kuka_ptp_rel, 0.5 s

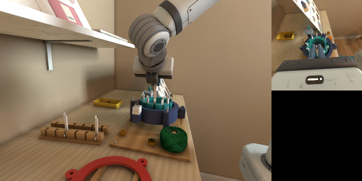R joints -23 12 117 -54 79 -49, 481 -16 979, 10 -82 -57, -99 -12 0, 8. Torso joints 359. Base. Camera 362 482 1060, 36 -91 -22, -93 -37 3

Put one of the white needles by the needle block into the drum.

PTP_REL {A1 0.02, A2 0.66, A3 0.63, A4 -0.22, A5 -0.78, A6 1.05}
GRIP(0.0)
